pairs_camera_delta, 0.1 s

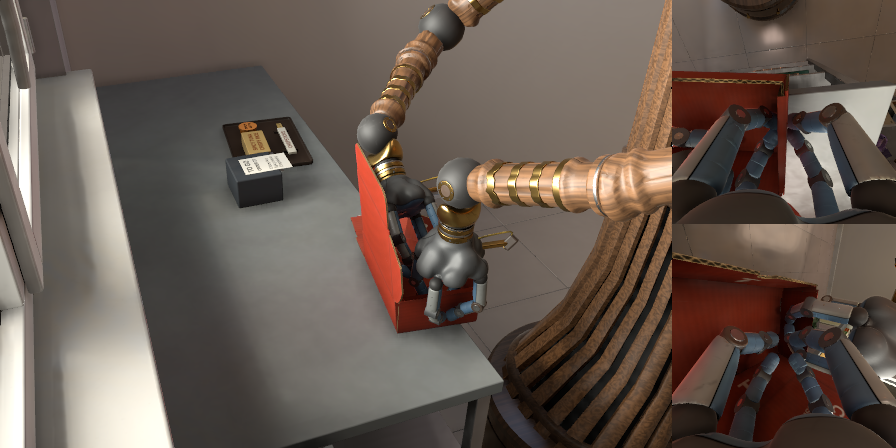R 160 79 1324, 27 92 -26, -51 -9 -86, 28, tips 0 -24 179, 24 0 179, 0 24 179, -24 0 178. L 197 160 1283, -2 80 60, 85 33 -41, 11, tips 0 16 173, 16 0 172, 2 -14 172, -14 2 173. Base. Camera 1675, 0 -83 -56

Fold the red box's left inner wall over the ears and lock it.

R: position x=+0 y=+0 z=+0 rotation rx=+0.0 ry=+0.0 rz=-0.1 grip=-4 thumb thumb_x=+0 thumb_y=+2 thumb_z=+0 index index_x=-3 index_y=+0 index_z=+0 middle middle_x=+0 middle_y=-3 middle_z=+0 ring ring_x=+2 ring_y=+0 ring_z=+0 | L: position x=+0 y=+2 z=+1 rotation rx=+0.0 ry=-1.6 rz=-1.2 grip=-11 thumb thumb_x=+0 thumb_y=-10 thumb_z=-6 index index_x=-18 index_y=+14 index_z=-12 middle middle_x=-10 middle_y=+19 middle_z=-13 ring ring_x=+19 ring_y=-18 ring_z=-15 | base forward=+0 left=+0 turn_left=+0.0
